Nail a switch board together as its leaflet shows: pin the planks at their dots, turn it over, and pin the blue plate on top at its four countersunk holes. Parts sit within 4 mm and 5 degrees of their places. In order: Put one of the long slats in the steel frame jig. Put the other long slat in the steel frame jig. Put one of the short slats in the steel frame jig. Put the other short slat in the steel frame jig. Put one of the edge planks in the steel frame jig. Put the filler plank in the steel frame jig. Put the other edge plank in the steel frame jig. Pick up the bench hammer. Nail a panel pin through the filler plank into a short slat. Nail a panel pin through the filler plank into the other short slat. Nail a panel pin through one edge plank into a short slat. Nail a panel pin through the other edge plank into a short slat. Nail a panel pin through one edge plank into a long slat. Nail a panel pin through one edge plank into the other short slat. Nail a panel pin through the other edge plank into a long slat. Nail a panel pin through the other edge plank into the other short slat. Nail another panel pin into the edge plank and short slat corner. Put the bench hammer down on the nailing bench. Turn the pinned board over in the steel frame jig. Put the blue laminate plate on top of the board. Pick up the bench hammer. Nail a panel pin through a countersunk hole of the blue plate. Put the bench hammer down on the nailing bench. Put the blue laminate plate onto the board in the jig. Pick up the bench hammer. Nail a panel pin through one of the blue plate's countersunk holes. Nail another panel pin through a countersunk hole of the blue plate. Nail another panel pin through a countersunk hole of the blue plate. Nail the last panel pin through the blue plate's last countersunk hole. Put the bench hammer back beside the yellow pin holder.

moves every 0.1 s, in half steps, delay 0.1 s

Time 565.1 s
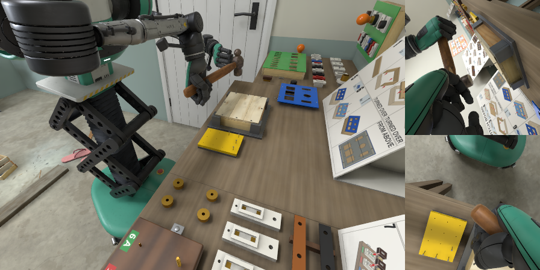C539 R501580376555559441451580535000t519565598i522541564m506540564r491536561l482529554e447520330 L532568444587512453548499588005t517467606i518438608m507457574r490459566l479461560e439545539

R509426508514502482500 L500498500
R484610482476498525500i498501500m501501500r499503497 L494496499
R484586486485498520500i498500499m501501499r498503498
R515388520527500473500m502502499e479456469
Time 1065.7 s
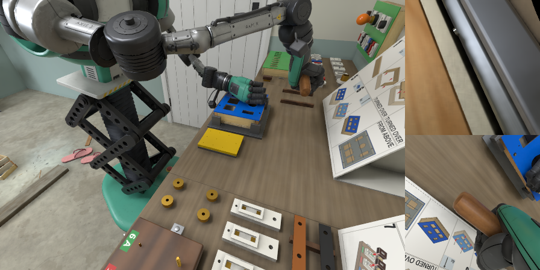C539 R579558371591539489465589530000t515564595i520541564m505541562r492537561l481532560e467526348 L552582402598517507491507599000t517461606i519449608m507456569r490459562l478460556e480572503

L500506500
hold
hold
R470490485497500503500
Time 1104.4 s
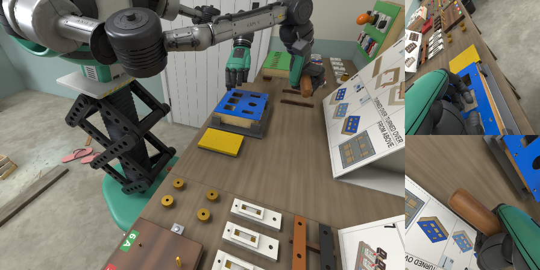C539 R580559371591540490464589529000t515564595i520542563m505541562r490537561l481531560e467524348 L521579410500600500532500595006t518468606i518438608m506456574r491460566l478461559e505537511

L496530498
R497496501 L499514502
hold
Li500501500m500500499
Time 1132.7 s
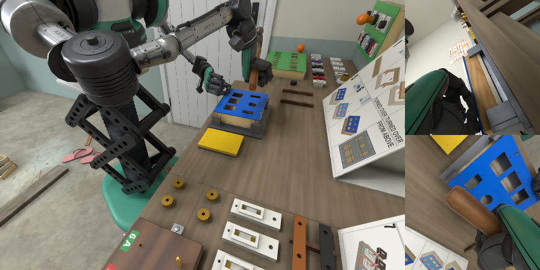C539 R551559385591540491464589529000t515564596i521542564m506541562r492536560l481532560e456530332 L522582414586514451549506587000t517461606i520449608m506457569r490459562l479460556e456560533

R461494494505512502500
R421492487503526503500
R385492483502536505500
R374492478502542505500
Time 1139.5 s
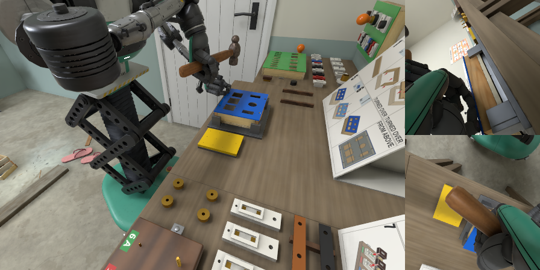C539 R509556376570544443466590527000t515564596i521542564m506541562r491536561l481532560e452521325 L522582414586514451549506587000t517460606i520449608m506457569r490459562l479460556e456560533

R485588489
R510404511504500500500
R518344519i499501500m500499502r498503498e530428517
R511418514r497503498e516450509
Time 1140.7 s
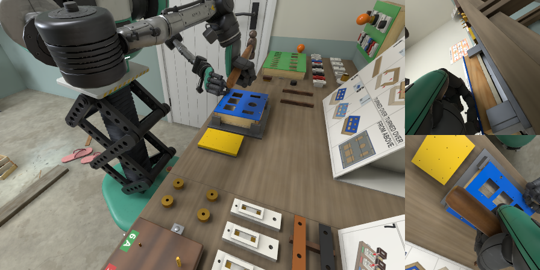C539 R540559382587544477463588529000t515564595i520542564m505541563r489537561l480532560e455521328 L522582414586514451549506587000t517460606i520449608m506457569r490459562l479460556e456560533

R540498509513484495500m501496502r502502494
R515498505510492498500i501499499m501496501r501501493
Rm501495500r499501492
hold
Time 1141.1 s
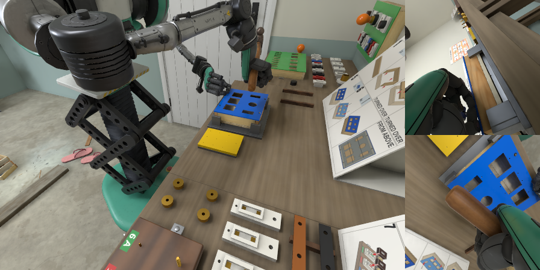C539 R550559384591541490463588530000t515564595i521542564m505541563r492537561l481532560e456523330 L522582414586514451549506587000t517460606i520449608m506457569r490459562l479460556e456560533

R500496500
R490494498504502502500
R458490492499512506500
R422486488494524508500
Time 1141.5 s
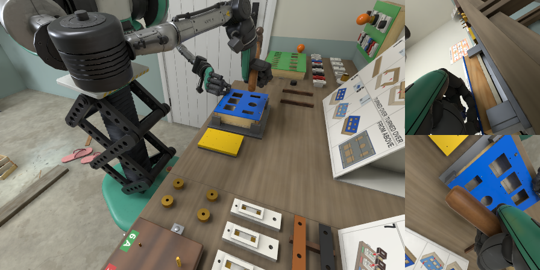C539 R550559384591541490464588530000t515564596i521542564m506540562r491536561l481532560e456523329 L522582414586514451549506587000t517460606i520449608m506457569r490459562l479460556e456560533

R395484485489534510500
R382482481486540511500
R380482480485542513500
R387482479488540512500
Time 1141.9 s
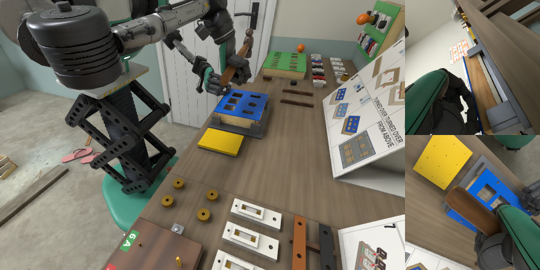C539 R530557381584544468465589529000t515564596i521542564m506540562r491536561l481532560e453520325 L522582414586514451549506587000t517460606i520449608m506457569r490459562l479460556e456560533

R405484483489534510500e500480500
R428488486492526508500e501474503
R462494492498516505500e501480503
R483524495e496496498
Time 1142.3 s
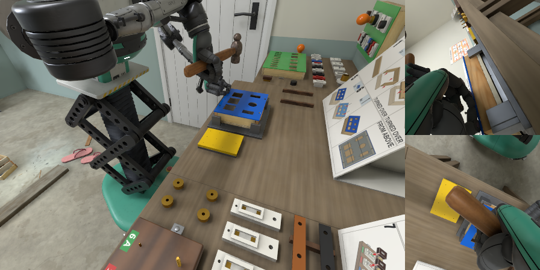C539 R511554376571544446465590528000t515564596i521542564m506540562r491536561l481532560e452516324 L522582414586514451549506587000t517460606i520449608m506457569r490459562l479460556e456560533

R485610489e486534492
R476696481
R481618488
R508410508
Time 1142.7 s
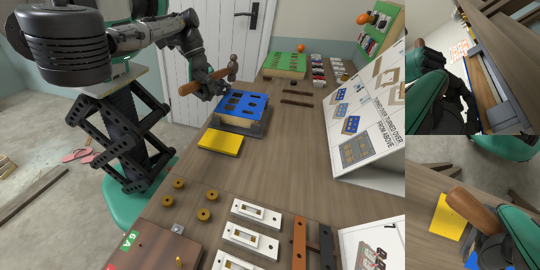C539 R507574374568545442465589528000t515564596i521542564m506540562r491536560l481532559e451522323 L522582414586514451549506587000t517460606i520449608m506457569r490459562l479460556e456560533

R522314519i499501500m500500502r498503498
R514378517i498501500m500499502r498503498
R525482509507492499500r497503498
R570512509514478493500i498501499m500496501
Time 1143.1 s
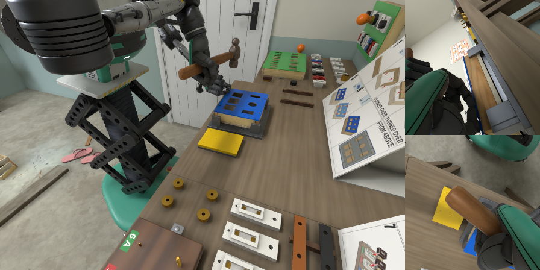C539 R508556376569546444465589529000t515564595i520542564m505541563r490537561l481532560e452514324 L522582415586514451549506587000t517460606i520449608m506457569r490459562l479460556e456560533

R610506518521466487500i499501499r498502495
R627504525523458486500i501500498m500495500r499501494
R624502526523458486500
R617502523523460486500i502499500m501499501r502502496
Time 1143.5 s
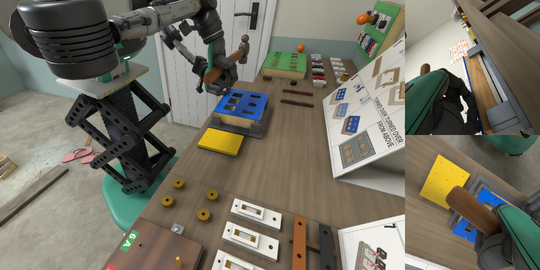C539 R527558379580546462463588529000t515564595i519542563m505541563r489537561l480532560e453517326 L522582414586514451549506587000t517460606i520449608m506457569r490459562l479460556e456560533

R599500517523466488500i503499501m501498502r502502495
R575500513519472491500r503502494
R548498510514482493500i502500500m501496502r501502493
R522498505i500500499m501496501r500501492
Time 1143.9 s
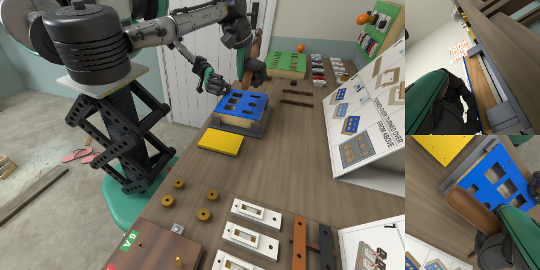C539 R548559384589543486462588530000t515564596i522542564m506541563r491537561l481532560e456520329 L522582414586514451549506587000t517460606i520449608m506457569r490459562l479460556e456560533

Ri498500498m501495500r498501492
hold
hold
R462492497500510504500i500501500m500499502r499503498
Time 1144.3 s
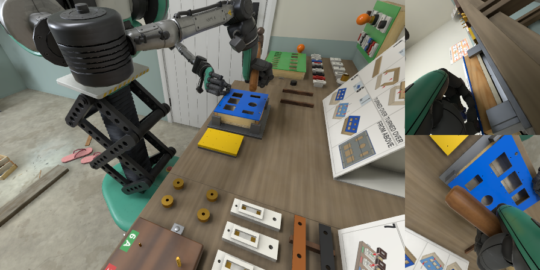C539 R551559384591541490463588530000t515564596i521542564m506540562r491536560l481532560e457521330 L522582414586514451549506587000t517460606i520449608m506457569r490459562l479460556e456560533

R425488491496522509500
R395484487491532511500m499498502
R384484482488538512500m500496502r499502496
R379484482485542513500i500499499m500496501r499502494
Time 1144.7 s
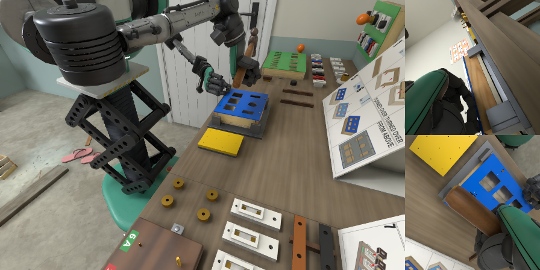C539 R538558382587544477463588530000t515564595i521542564m505541563r490537562l481532560e454519327 L522582414586514451549506587000t517460606i520449608m506457569r490459562l479460556e456560533

R384484482488542512500m501495500r499501493
R400486485489536510500
R421488485492528509500
R454492491498518505500m500500502r500501497
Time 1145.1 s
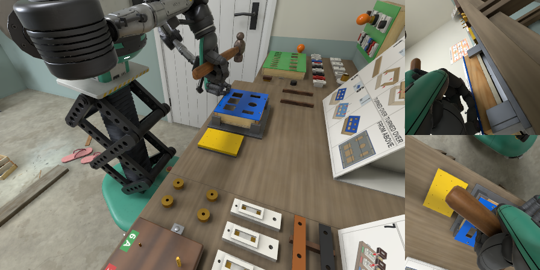C539 R515555378574546451464589529000t515564595i521542564m505540562r490536561l481532560e453516325 L522582414586514451549506587000t517460606i520449608m506457569r490459562l479460556e456560533

R480514496i500501500m500499502r500503496
R482610486m500498502e481544489
R473678477m501496501r500502495
R488554493i500500499r500502494
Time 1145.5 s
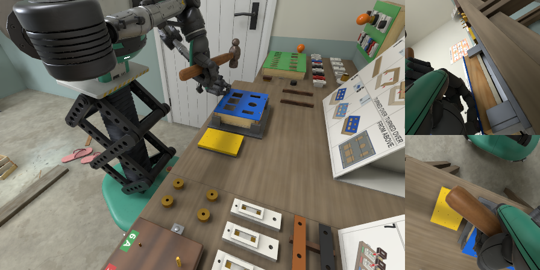C539 R508562376569546444465589530000t515564595i521542564m505541563r490537561l481532560e452519324 L522582414586514451549506587000t517460606i520449608m506457569r490459562l479460556e456560533

R517372516m501495500r500501493
R521350522
R514442513504498500500
R545506507511486496500m500500502r499502498
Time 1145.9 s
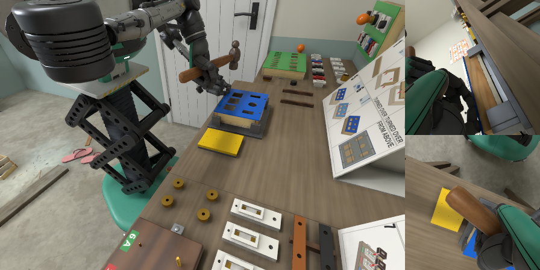C539 R509557377569546444465589530000t515564595i520542564m505540562r491536561l481532559e452516324 L522582414586514451549506587000t517460606i520449608m506457569r490459562l479460556e456560533

R593510512519470491500m500499502r499503497
R620506520523460488500i500499500m500498502
R626504522523458486500m500496501r499502495
R619502522523460486500i501499500r499501494e510510511
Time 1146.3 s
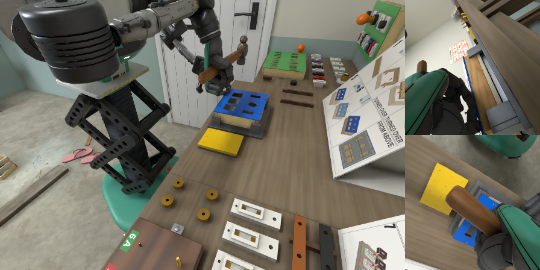C539 R524559379578548459462588530000t515564595i520542564m505541563r490537562l481532560e453518326 L522582414586514451549506587000t517460606i520449608m506457569r490459562l479460556e456560533

R610502518523462486500i501500499m501495500r499501492
R588502514520468489500
R563500510517478492500
R534496508513486495500
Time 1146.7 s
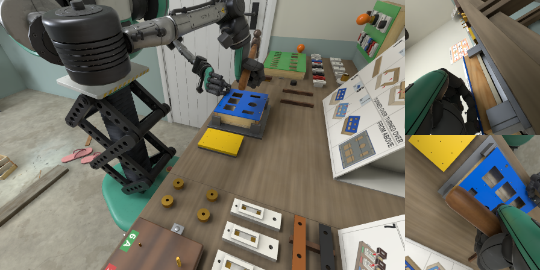C539 R546560383588545485461587530000t515564596i521542564m505540562r490536561l481532560e456520329 L522582414586514451549506587000t517460606i520449608m506457569r490459562l479460556e457560533

hold
hold
hold
hold
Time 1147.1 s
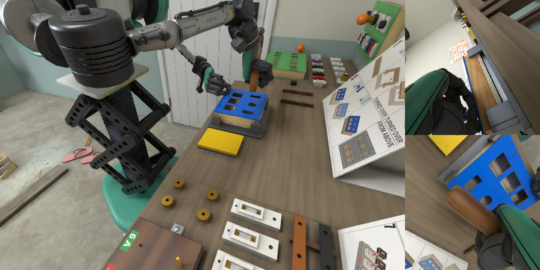C539 R551560385590543491462587531000t515564596i521542564m505540562r490536561l481532560e457521330 L522582414586514451549506587000t517460606i520449608m506457569r490459562l479460556e456560533

R462492497504512502500
R423488492503526503500
R389482489503536503500
R378480488503542503500
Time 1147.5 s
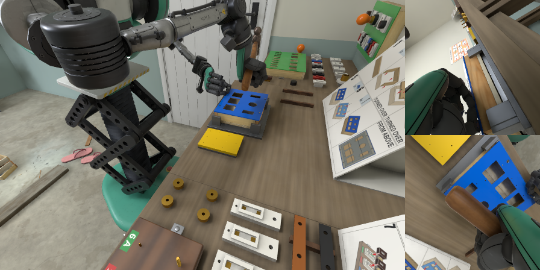C539 R544559384589543484464587533000t515564596i521542564m505540562r490536561l481532560e454521327 L522582414586514451549506587000t517460606i520449608m506457569r490459562l479460556e456560533

R374480489503544503500
R378480488503544503500
R395482487503538503500
R417484490504532502500
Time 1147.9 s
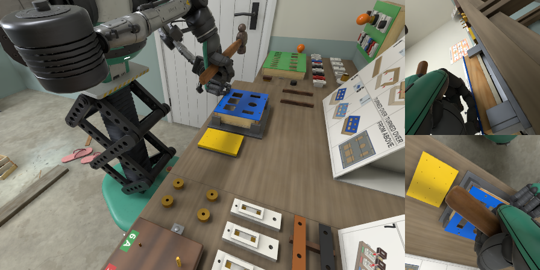C539 R519556381580544460473587541000t515564596i521542564m505540562r490536561l481532560e449519321 L522582414586514451549506587000t517460606i520449608m506457569r490459562l479460556e456560533

R452490494504520502500
R481518494498508505500
R482634470470502533500e521532527
R471716452452500551500
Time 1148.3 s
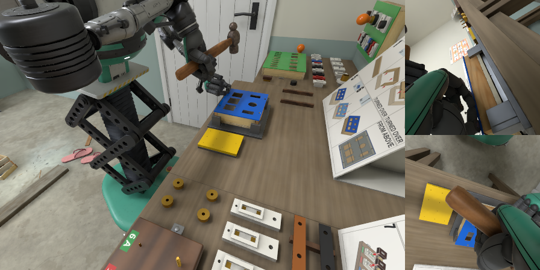C539 R507555378573545448477587543000t515564596i521542564m505540562r490536560l481532559e448519320 L522582414586514451549506587000t517460606i520449608m506457569r490459562l479460556e456560533

R487566485488500517500i499500500m500500502r500502498
R518350534539500465500m500499502r500503498
R517334536i499500499m500499501
R510448511515496487500m500497501r500503496
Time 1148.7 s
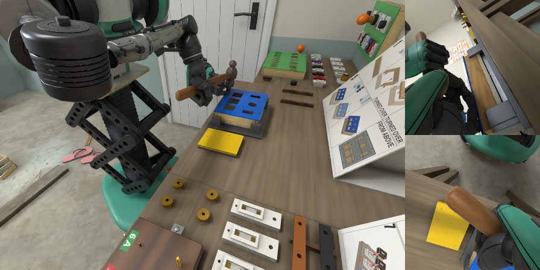C539 R506566376568547444469588536000t515564595i520542564m505541563r490537562l481532560e449522322 L522582414586514451549506587000t517460606i520449607m506457569r490459562l479460556e456560533

R546524500502484501500m501496501r500502495
R598512510506468496500m501495500r500502494
R627498518511458494500
R631494520514456493500
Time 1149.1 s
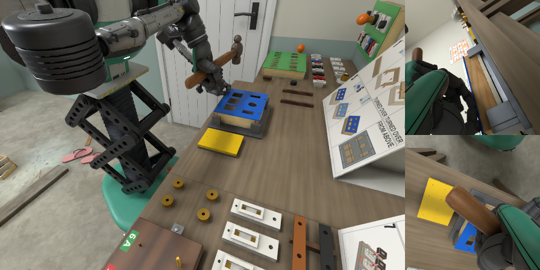C539 R516561379576546454470588538000t515564595i520542564m505541563r490537561l481532560e450520322 L522582414586514451549506587000t517460606i520449608m506457569r490459562l479460556e456560533

R625494518514456493500e523498523
R617494516514460493500
R595494513514466493500
R568494510511476494500
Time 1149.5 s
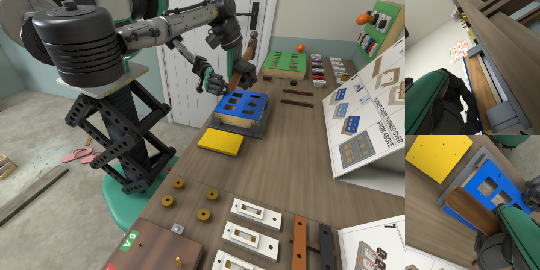C539 R542561383587545479462587532000t515564595i520542564m505541563r490537561l481532560e455520328 L522582414586514451549506587000t517460606i520449608m506457569r490459562l479460556e456560533

R534494506508486497500
R512494503507494499500
hold
hold
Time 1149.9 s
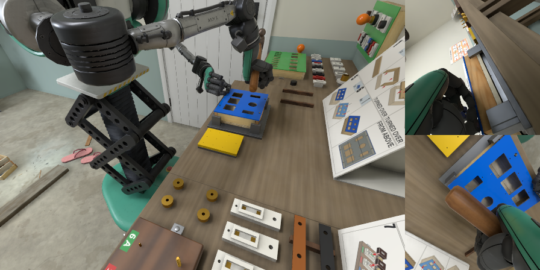C539 R551560384589544490461587530000t515564595i520542564m505541563r490537561l481532560e457521330 L522582414586514451549506587000t517460606i520449608m506457569r490459562l479460556e456560533

R462486497507510499500 L500502500
R425476491508524497500 L500500500
R392468488508534497500
R380466485508540497500 L500502500
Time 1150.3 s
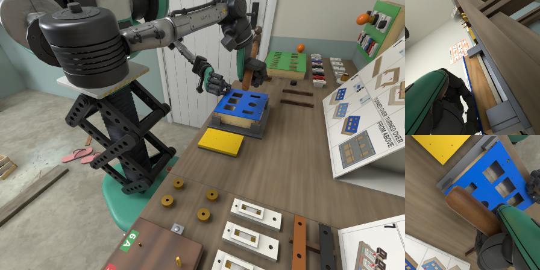C539 R544558384589543485464587534000t515564595i520542564m505541563r490537561l481532560e454521327 L522582414586514451549506587000t517460606i520449608m506457569r490459562l479460556e457560533

R376464485508542497500 L502506501
R380466485508540497500 L502510501
R397470486508536497500
R421478487505530498500
